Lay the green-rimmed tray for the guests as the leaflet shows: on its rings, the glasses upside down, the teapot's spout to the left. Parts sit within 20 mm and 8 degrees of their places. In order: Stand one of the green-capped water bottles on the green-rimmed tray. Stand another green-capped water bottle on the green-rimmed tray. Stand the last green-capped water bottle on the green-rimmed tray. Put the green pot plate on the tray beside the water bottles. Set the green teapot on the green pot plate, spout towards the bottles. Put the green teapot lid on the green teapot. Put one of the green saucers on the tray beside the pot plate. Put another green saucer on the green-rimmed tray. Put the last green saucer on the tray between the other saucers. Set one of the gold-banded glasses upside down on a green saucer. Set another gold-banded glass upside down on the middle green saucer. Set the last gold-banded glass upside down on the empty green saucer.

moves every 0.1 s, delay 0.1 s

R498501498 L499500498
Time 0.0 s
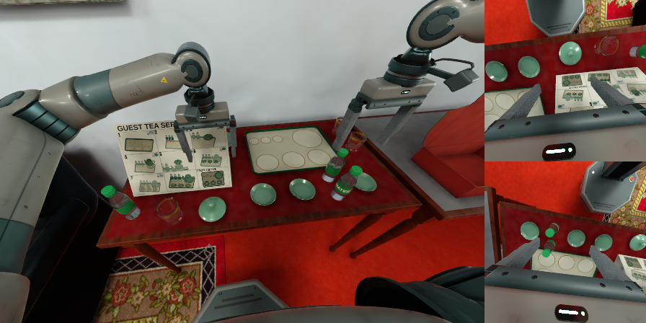C547 R583577337500600499401500484128e635491276 L476592342500600500401500484128e390545318 E491546

B504499500
B514495500
B527490500
B539485500
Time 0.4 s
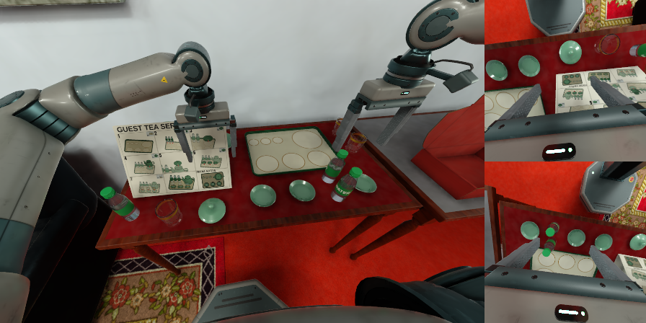C546 R583577338500600500401500484128e635491278 L476592343500600501401500484128e391545321 E491546

B547483500
B549482500
B545483500
B537486500
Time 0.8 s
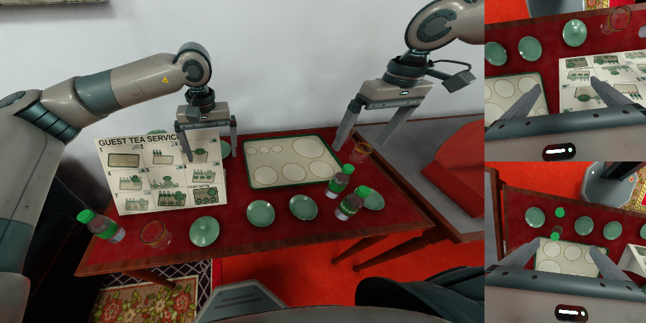C547 R583578337500600499401500484128e634491273 L476593342499600500401499484128e390545315 E491546

B525491500
B512496499
R498498497
L498500497
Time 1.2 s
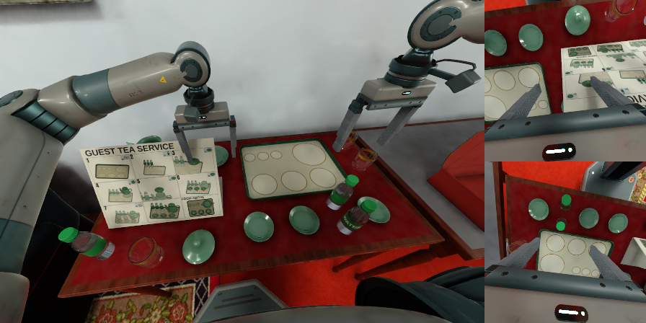C547 R583577336500600499401500484128e635491274 L475592340499600500401499484128e390545317 E491546

hold
hold
hold
hold
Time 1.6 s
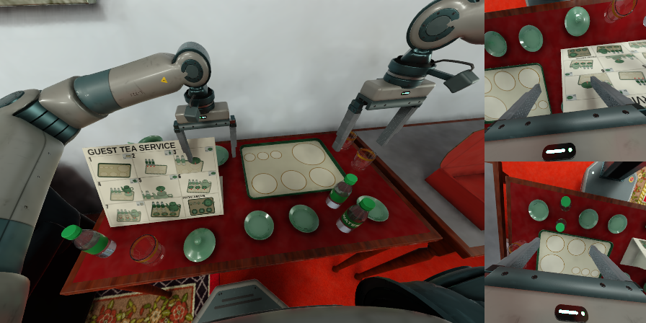C547 R584577337500600499401500484128e635491276 L476592342500600500401500484128e390545318 E491546

hold
hold
hold
hold
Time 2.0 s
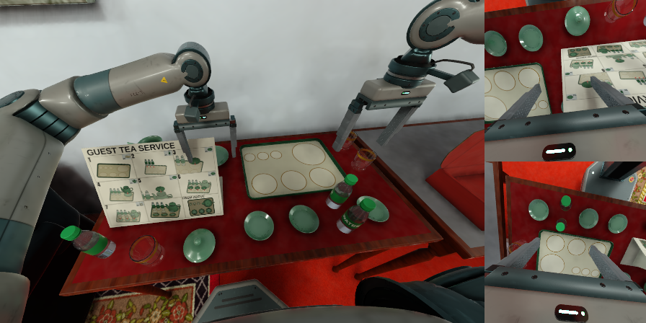C547 R583577337500600499401500484128e635491276 L476592342500600500401500484128e390545318 E491546

hold
R498501498 L499501498 E505502
E520509
E535516
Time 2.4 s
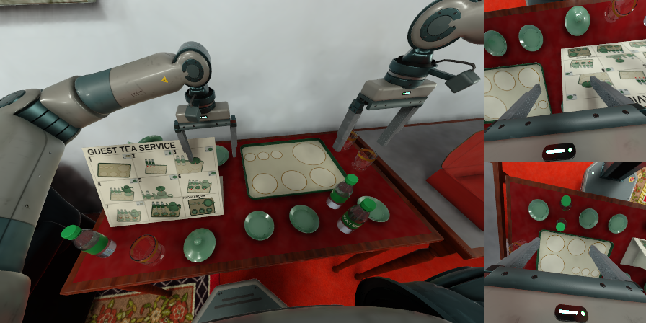C547 R586577335500600499401500486128e636491273 L478592342500600500401500486128e392545321 E493547

E537517
hold
hold
hold
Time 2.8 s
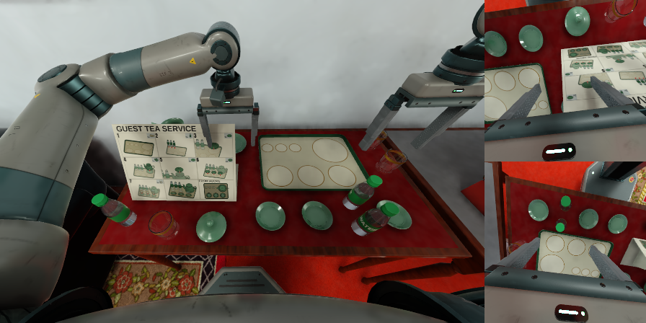C550 R598576325500600499400500498128e640490257 L492591345500600500400500498128e404544334 E499550

hold
hold
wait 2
R508504494500501500460 L487500495500497500460e511488502
R519508487500503500460 L475499489499493500460e496480497
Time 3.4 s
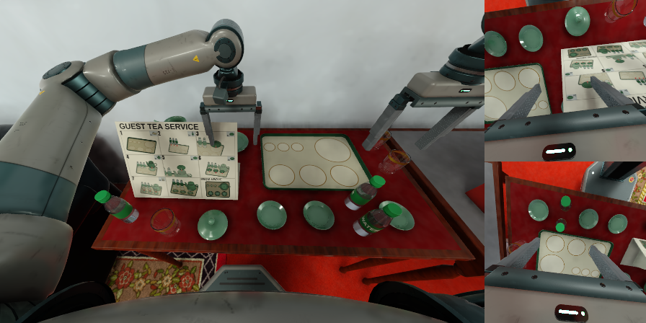C550 R599576324500600499400500499128e641490256 L493591345500600500400500499127e405544335 E500550

R533514477500506500460 L457498482498488500460e478480491
R541518470500507500468 L447498477497484499469
R540519471500507500500 L447498477496484499500
R535517475500506499500e537576462 L452499480496486499500
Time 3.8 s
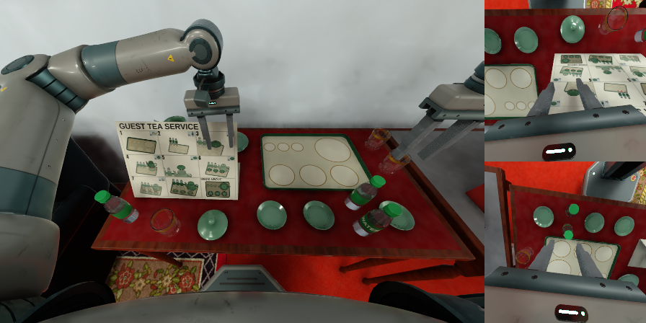C550 R611581316499600500400499506056e651503244 L478590339500600498401500483057e389540328 E500550

R530515480500506499500e529568467 L458500484497488500500
R528514482500505499500e519549467 L460500484497488500500
R530516479499505499500e509525461 L458500483497487500500
R533517475499506499500e501507456 L454499481497486499500
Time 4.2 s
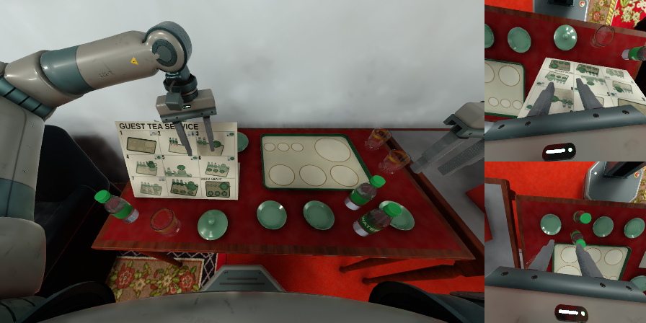C550 R622586309499600500401499512056e657517234 L465590333502600495405500470057e376541321 E500550

R538518472500507499500e495495451 L450499479497486499500
R545520468500508499500e490486448 L443499477497483499500
R551523464500509499500 L436499474496481498500
R554528462500509499500 L431498473496479498500
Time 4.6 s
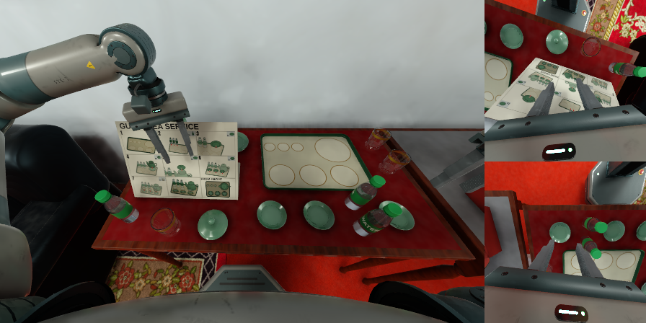C550 R636593300499600500402499520056e655513219 L448589326504600492412500453057e359542308 E500550

R544528467500510499500 L429498471496479498500
R511523487500510499500 L429498471496479498500e460498446
R477514509499510499500 L430499472496479498500e462500442
R450505527499509499500 L430501473496479497500e467501439
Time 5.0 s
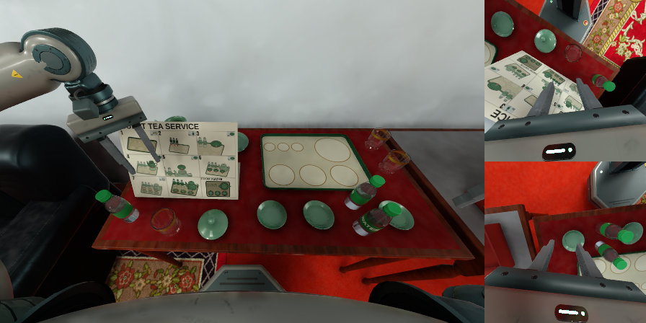C550 R644601294499600500405499530056e653511213 L426588317509599490425500433057e341545284 E500550

R440498535499509499500 L432504474496480497500e472503439
R440494535500508500500 L438507475497481497500
R442492534500508500500e518547551 L446509477498483498500
R450493530501507501500e512541546 L458510481498487498500
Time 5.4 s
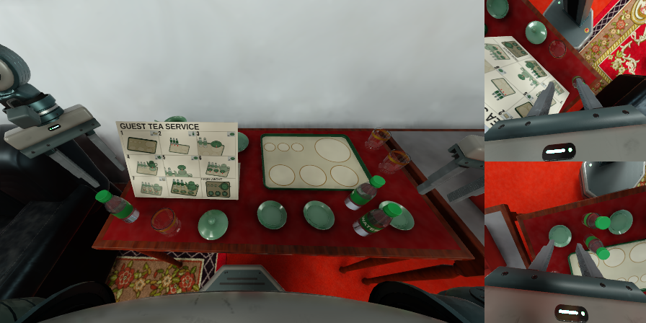C550 R627599305500600500408500539056e659522230 L406589309515598489442500419057e332547257 E500550

R461495524501505501500e507528534 L471510488499491499500
R472496518501504501500e502513521 L483510494499495499500
R479495514500503500500e501506514 L489510497
R481495512500503500500e499499511 L492510497500498500500
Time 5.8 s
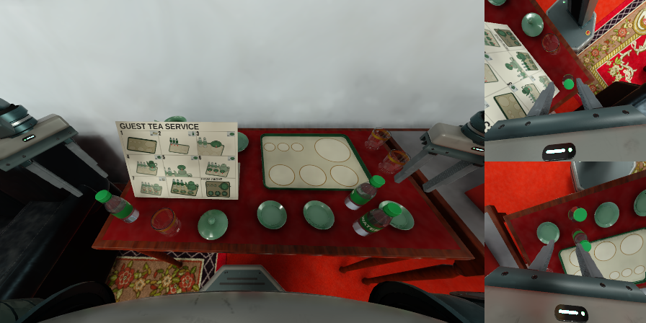C550 R617598310500600500410500544056e661529240 L398592306517598490449500414057e330548248 E500550

R482496512500503500500 L492510497500498500500
R482497511500503500500 L493510497500498500500
R481497512500503500500e496489508 L494509497
R476496515501503500500e492483514 L496506498500499499500
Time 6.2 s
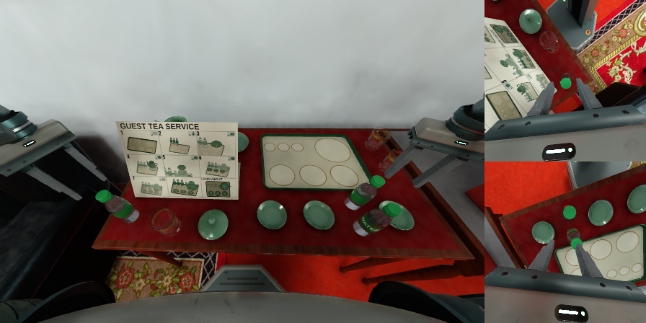C550 R612597313500600499411500546056e658519246 L396595305517598490450500413057e330549245 E500550

R474495516501503500500e492485515 L497504499
R479496512e497496509
hold
hold
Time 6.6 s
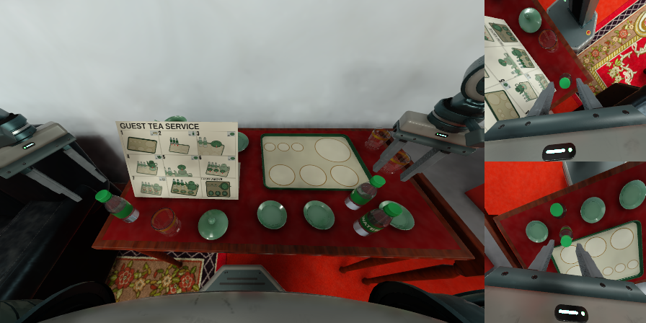C550 R605596318501600500413501549056e652507254 L396595304518598490451500413057e330549243 E500550

hold
hold
hold
hold
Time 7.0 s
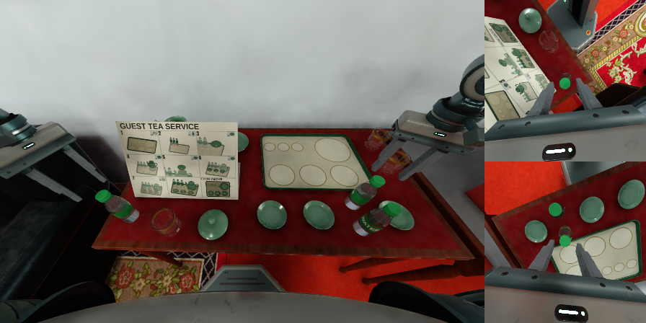C550 R605596318500600500413500549056e652507254 L396595304518598490451500413057e329549243 E500550

L498502500
L497503500
hold
hold
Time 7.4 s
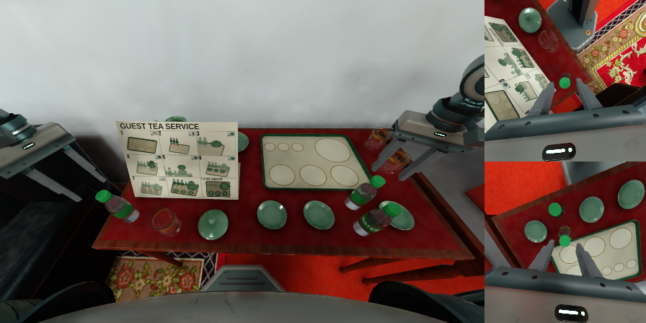C550 R605596318500600500413500549056e652507254 L395596304518598490451500413057e329549243 E500550

hold
hold
R498491500
R498481500
R498468500
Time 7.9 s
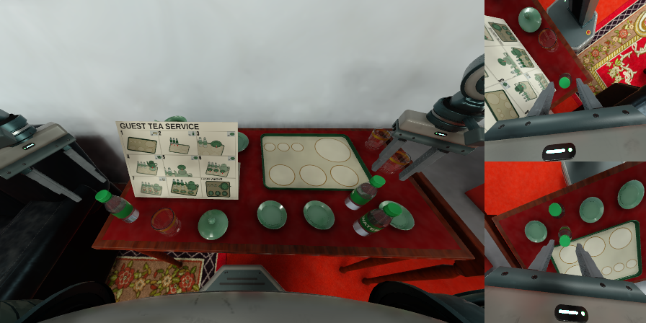C550 R605595318500600500413500549056e652507254 L395596305518598490451500413057e329549243 E500550

R497459500 L499502500500500500500
R497450499
R497445499
R497443500
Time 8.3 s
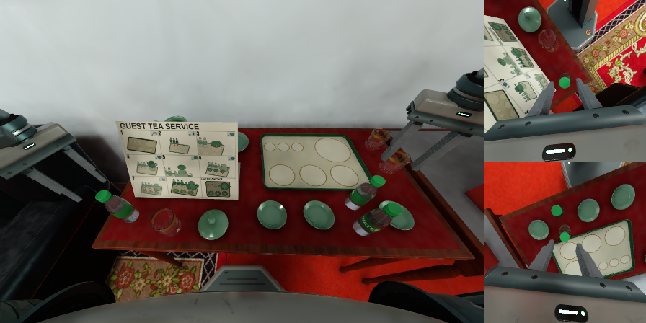C550 R604579318500600500413500549056e649500250 L395596305518598490451500413057e329549243 E500550

R497446500
R497454500
R497463499
R497476499
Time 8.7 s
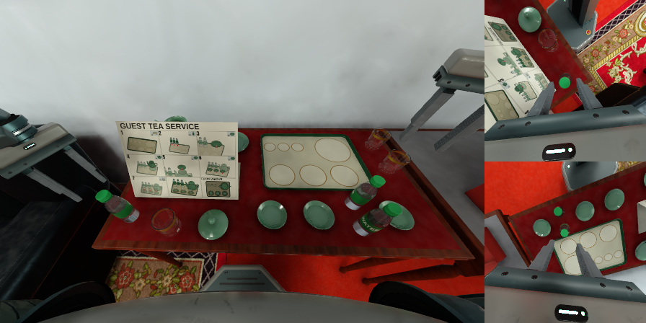C550 R604565318500600500413500549056e646495248 L395596305518598490451500413057e329549243 E500550

R498488499
hold
hold
hold
hold
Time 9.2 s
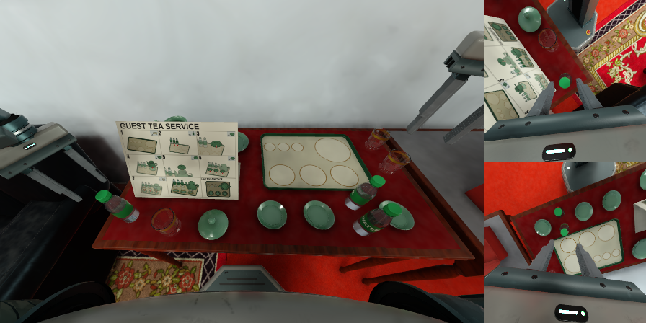C550 R604561318500600500413500549056e645492247 L395596305518598490451500413057e329549243 E500550

hold
R497499499
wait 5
R496498500e514522498
R494496500e516526502
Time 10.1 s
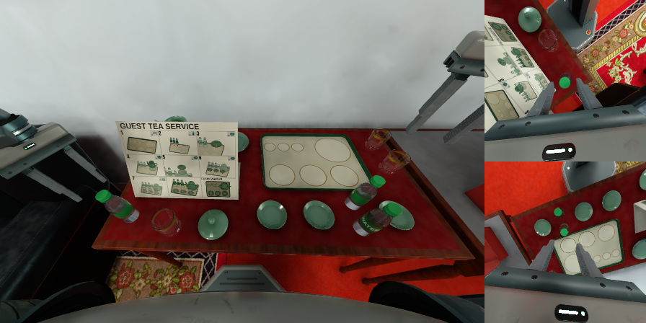C550 R603561318500600500413500549056e645492247 L395596305518598490451500413057e329549243 E500550

R492494500e519532505
R492493500e520535506
R493493499e519536505
Re517532502
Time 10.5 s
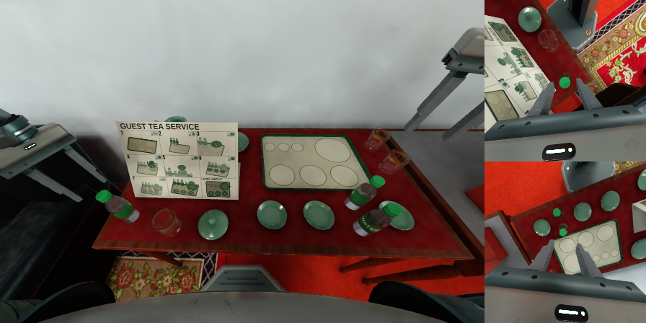C550 R602559318500600500413500549056e646495250 L395596305518598490451500413057e329549243 E500550

hold
hold
hold
hold
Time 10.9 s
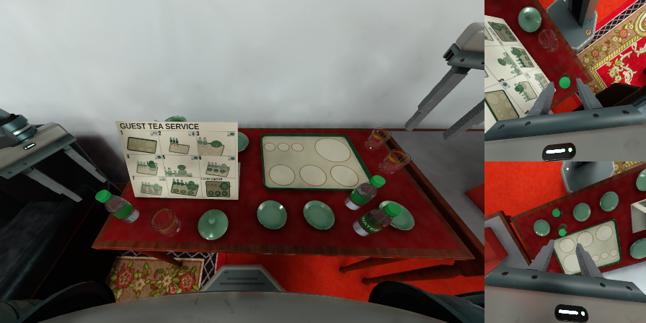C550 R601558317500600500413500549056e648498252 L395596305518598490451500413057e329549243 E500550

R506505495
R515511491
R528519485
R538525481
R545530478
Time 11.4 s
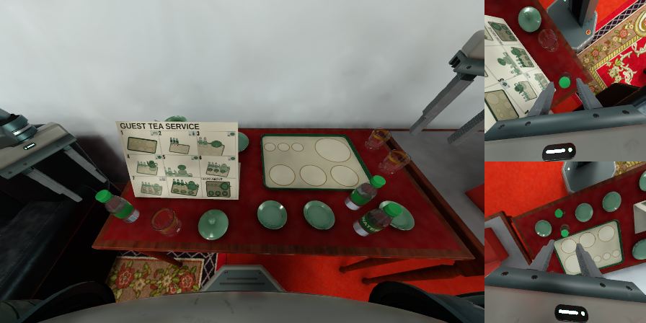C550 R605561315500600500413500549056e651504249 L395596305518598490451500413057e330549243 E500550

R546531477
R534525483
R520516490
R508507495
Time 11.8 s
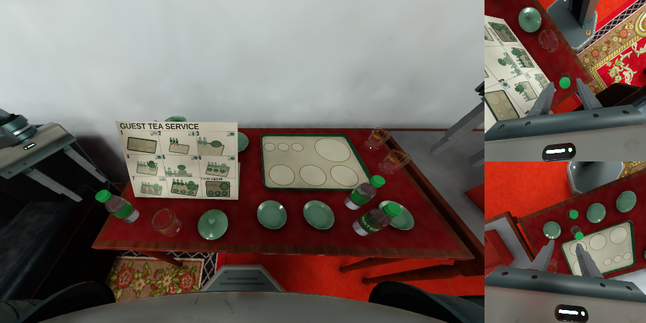C550 R620570309499600501413499549056e660528242 L395596305518598490451500413057e329549243 E500550

R503503497
R503502498
R504502499
R504501500e504529497
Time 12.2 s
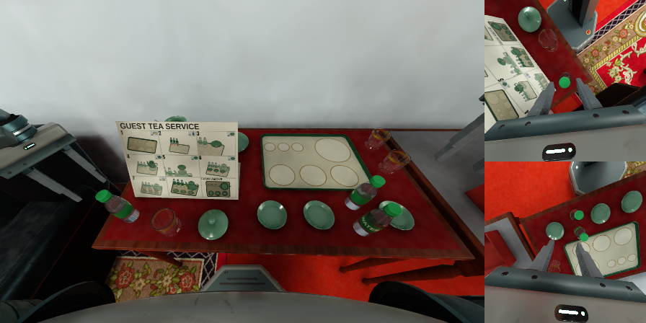C550 R623573307500600500413500549056e662533242 L395596305518598490451500413057e329549243 E500550

R503500501e504523493
R502499501501500500500e503517490
R501500501e502511489
R501501500e501505486
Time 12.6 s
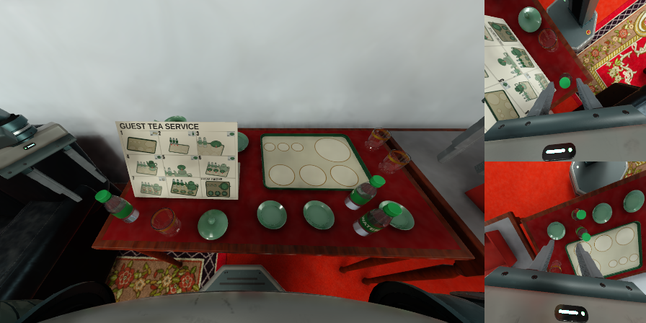C550 R625574307499600500413499549056e661530237 L395596305518598490451500413057e329549243 E500550

R501502501e502510489
R500502502e503515491 L499501500
R500502502e503515492
R500501502e502510491
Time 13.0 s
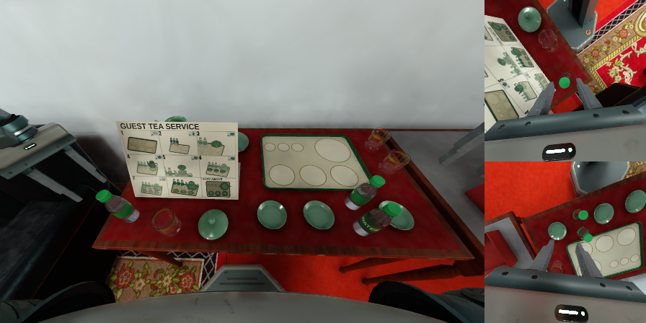C550 R626575306500600500413499549056e661529235 L395596305518598490451500413057e329549243 E500550

R500500501500500500500e502509490
R500501501e501506490
R500501501e501506490
R500502501e500501488
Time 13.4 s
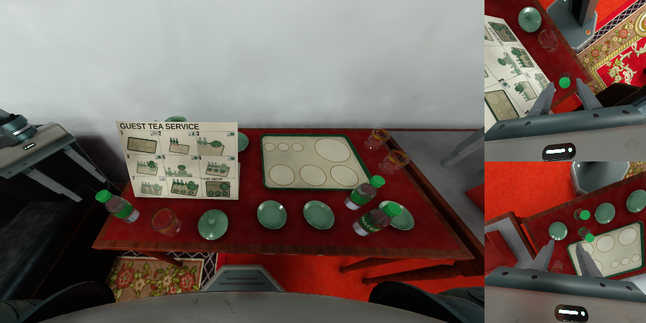C550 R627576305499600501413499549056e662533235 L395596305518598490451500413057e329549243 E500550

R500501501
R500501500
R505509497
R515524493
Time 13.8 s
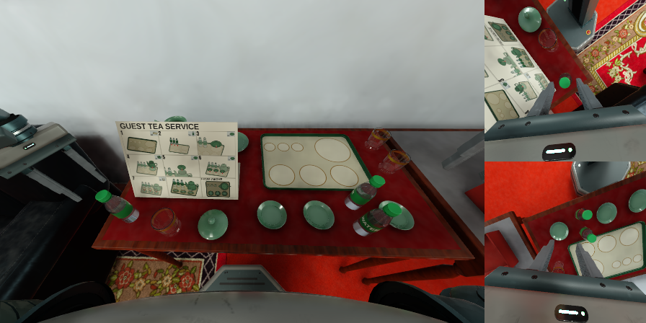C550 R629577305499600501413499549056e662535234 L395596305518598490451500413057e329549243 E500550

R511533495
R489529507
R462518520499499500500e508546540
R448509527
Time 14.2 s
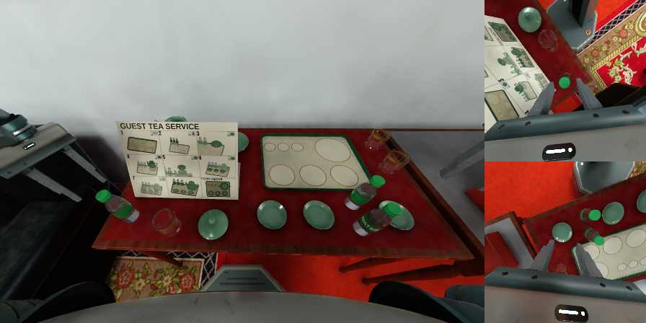C550 R631586304500600501413499549056e662535232 L395596305518598490451500413057e329549244 E500550

R446505528499500501500e502578572
R448506527e494552561
R447508526500500500500e490526550
R453514521e493511530
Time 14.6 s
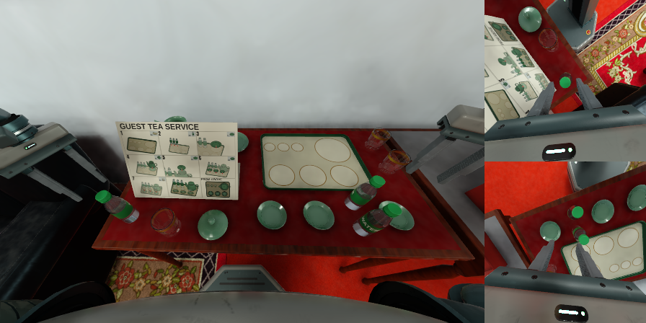C550 R617589311499600500413499549056e661558253 L395596305518598490451500413057e329549243 E500550

R463521516e496503513
R478521508e501497494
R488514504e506494481
Re507492478
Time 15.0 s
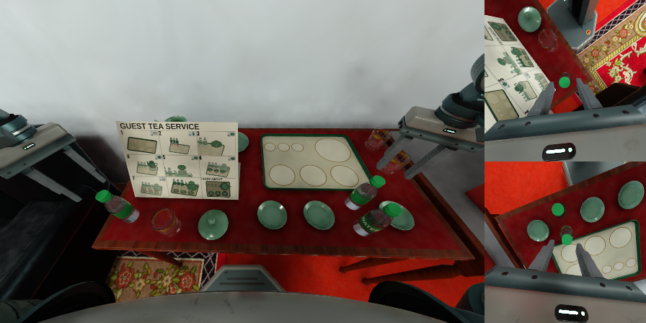C550 R606594317500600500413500549056e658562267 L395596304518598490451500413057e330549243 E500550

hold
hold
hold
R498512500
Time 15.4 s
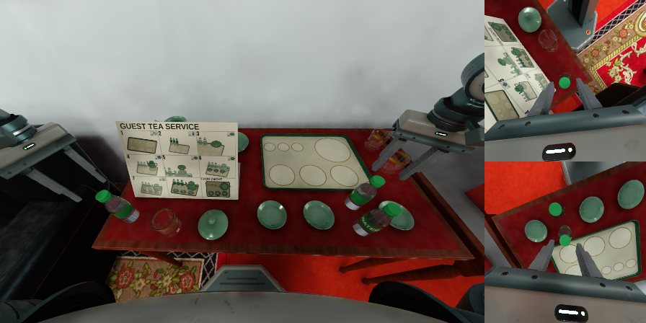C550 R605596318500600500413500548056e657562267 L395596305518598490451500413057e329549243 E500550

R498524500
R498531499
R498529499
R497524499
